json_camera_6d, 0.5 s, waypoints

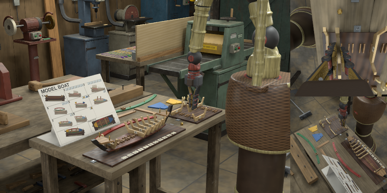R 267 51 2385, 0 95 30, -80 -18 57, 7. Camera 828, 0 -96 -29
{"arm": {"position": [0.267, 0.051, 2.385], "rotation": [-0.597, 0.239, -0.766, -0.802, -0.176, 0.570], "gripper": 0.007}}

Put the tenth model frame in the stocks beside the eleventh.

{"arm": {"position": [0.173, 0.057, 2.224], "rotation": [-0.176, 0.293, -0.940, -0.984, -0.043, 0.171], "gripper": 0.000}}
